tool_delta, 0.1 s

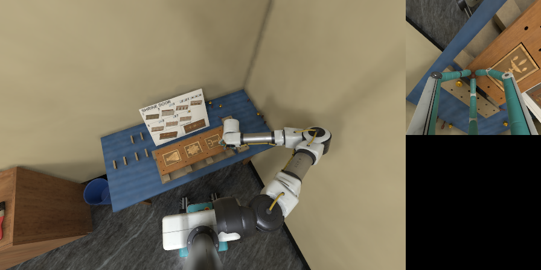R 163 1074 440, 7 99 7, -61 -2 80, 14, tips 0 -14 199, 11 6 198, -12 6 200. Base. Camera 1155, 0 90 43, 100 0 0

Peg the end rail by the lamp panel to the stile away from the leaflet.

R497501482500500500502t500501500i502501501m500500500 B500500500
